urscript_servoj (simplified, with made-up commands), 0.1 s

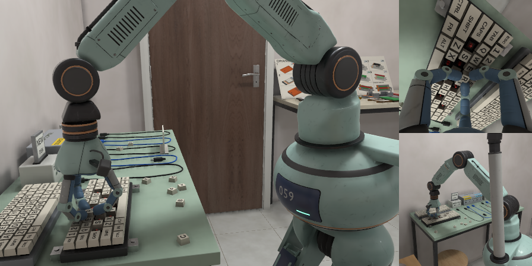R joints 5 39 88 1 45 14, 548 -44 882, 1 0 -100, 94 -34 1, 16, tips 0 -16 132, 14 8 132, -14 7 132. Torso joints 275. Base. Camera 646 564 1173, -48 -85 -23, -87 49 -2
servoj([0.0795, 0.6807, 1.5295, 0.0238, 0.7814, 0.2464])
rq_move(226)
set_thumb([0.000, -0.016, 0.132])
set_index([0.014, 0.008, 0.132])
set_middle([-0.014, 0.007, 0.132])
set_torso([0.275])
set_base([0.000, 0.000, 0.0000])

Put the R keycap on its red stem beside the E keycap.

rq_move(222)
set_thumb([0.000, -0.018, 0.132])
set_index([0.016, 0.009, 0.132])
set_middle([-0.015, 0.008, 0.132])
set_base([0.000, 0.000, -0.0001])
